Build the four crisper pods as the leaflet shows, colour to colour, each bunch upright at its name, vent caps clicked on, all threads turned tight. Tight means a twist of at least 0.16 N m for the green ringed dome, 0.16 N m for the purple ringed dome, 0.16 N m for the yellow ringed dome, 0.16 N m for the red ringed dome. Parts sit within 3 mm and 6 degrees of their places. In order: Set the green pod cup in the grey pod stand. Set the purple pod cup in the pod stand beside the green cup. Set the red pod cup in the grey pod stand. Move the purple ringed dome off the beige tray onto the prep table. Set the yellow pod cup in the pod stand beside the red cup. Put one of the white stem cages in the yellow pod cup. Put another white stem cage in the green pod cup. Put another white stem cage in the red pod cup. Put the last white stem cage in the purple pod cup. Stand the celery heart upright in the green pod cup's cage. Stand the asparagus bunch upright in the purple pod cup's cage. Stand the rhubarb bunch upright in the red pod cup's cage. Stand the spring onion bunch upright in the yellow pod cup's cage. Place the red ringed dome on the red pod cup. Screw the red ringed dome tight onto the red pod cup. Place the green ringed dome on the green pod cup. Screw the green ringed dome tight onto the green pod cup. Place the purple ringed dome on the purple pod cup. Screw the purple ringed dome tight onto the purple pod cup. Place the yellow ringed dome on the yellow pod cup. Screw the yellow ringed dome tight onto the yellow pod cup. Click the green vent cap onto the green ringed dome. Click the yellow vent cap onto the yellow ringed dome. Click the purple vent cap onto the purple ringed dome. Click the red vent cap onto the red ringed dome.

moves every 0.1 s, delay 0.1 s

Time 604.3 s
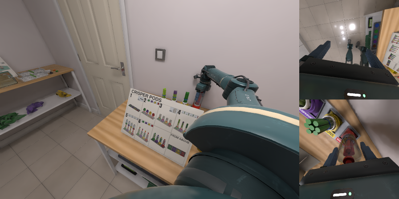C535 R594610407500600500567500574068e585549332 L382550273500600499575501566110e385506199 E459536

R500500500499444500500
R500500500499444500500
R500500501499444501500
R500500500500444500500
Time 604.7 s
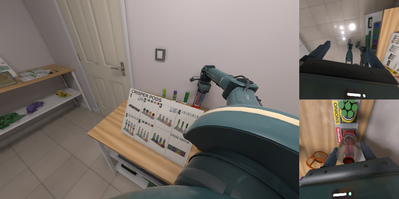C535 R595610407500600500491500600068e584550333 L382550273500600499575501566110e385506199 E459536

R500500500500444500496
R501500499499444500500
R500500500499448501500
R500500500500467500500
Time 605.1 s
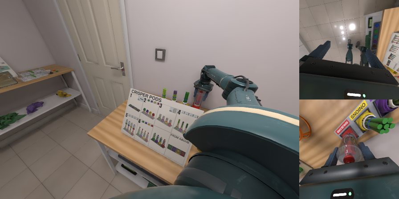C535 R595610407500600500421500562064e585550333 L382550273500600499575501566110e385506199 E459536

hold
R500500500500498500500
R499500501500500500491
hold
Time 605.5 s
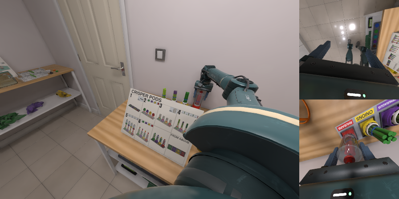C535 R594610407500600500415500553058e585550333 L382550273500600499575501566110e385506199 E459536

R500500500
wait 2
R500500500500500500496
R500500500500504500500e500496501
R500500500500523500500
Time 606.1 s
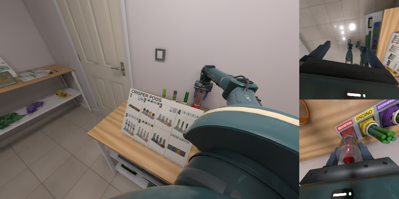C535 R594610407500600500416500554058e585549333 L382550273500600499575501566110e385506199 E459536

R500500500500544500500
R500500500500554500500
R500500500501556500500
R500500500501556499500
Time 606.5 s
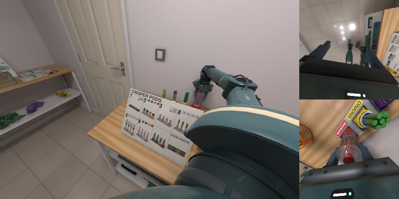C535 R594610407500600500474500597058e585549333 L382550273500600499575501566110e385506199 E459536

R500500501501556500500
R500500501501556500500
R500500501501556500500
R500501501501556499500
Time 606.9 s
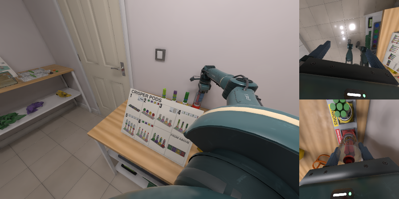C535 R594610407500600499545501589058e585549333 L382550273500600499575501566110e385506199 E459536

R501501501501552499510
R501500501501533500500
hold
R500500500
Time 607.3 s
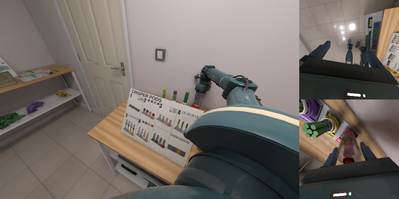C535 R595610407499600500588501548068e585549333 L382550273500600499575501566110e385506199 E459536

R500500500500497500500
R500500500500480500500
R500500500500463500500
R500500500500454500500
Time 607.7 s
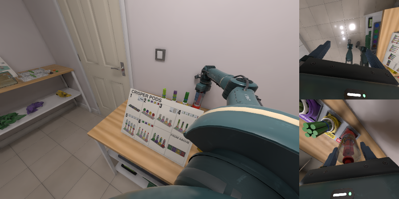C535 R595610407500600500571500570068e585549332 L382550273500600499575501566110e385506199 E459536

R500500500500453500500
R500500500500453500500
R500500500499453500496
R500500500499453500500
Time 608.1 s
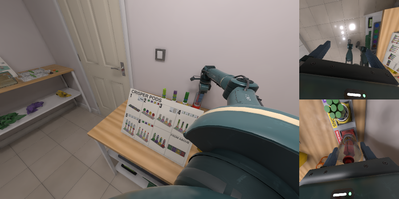C535 R595610407500600500518500598068e585549333 L382550273500600499575501566110e385506199 E459536

R499500500500456500500
R500500500500472500500
hold
R500500500500498500500
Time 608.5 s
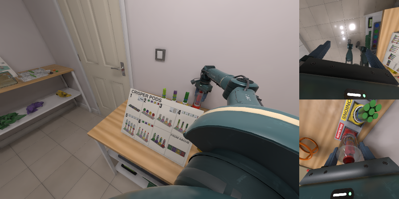C535 R595610407500600500467500595064e585549333 L382550273500600499575501566110e385506199 E459536

R500500500500500500491
hold
hold
hold
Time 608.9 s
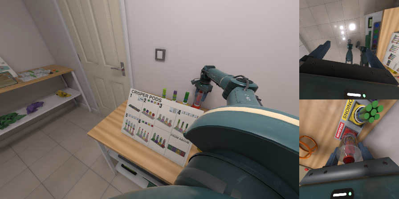C535 R595610407500600500467500594058e585549333 L382550273500600499575501566110e385506199 E459536

R500500500500500500495
hold
R500500500500503500500
R500501500500521500500
R500501500500541500500
R500501500500550500500
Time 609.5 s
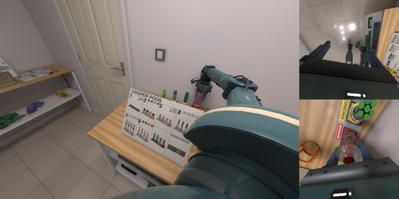C535 R595610407500600500507500600058e585550333 L382550273500600499575501566110e385506199 E459536

R500501501501552500500
R500501501501552500500
R500501501501549500500
R500501502501531499500
